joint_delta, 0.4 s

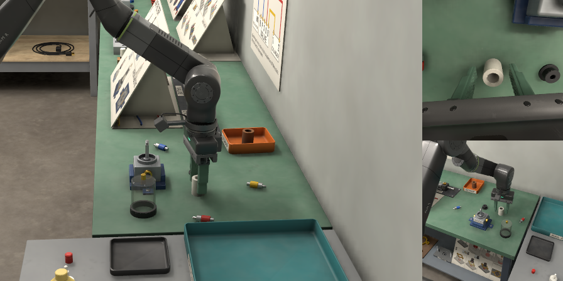R joints 11 54 68 0 58 -17, 635 -178 30, -1 0 -100, -11 99 0, 50. Torso joints 466. Base. Camera 395 -1542 752, 17 90 -41, 98 -17 4

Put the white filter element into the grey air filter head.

R499500498500503500450 B500500500
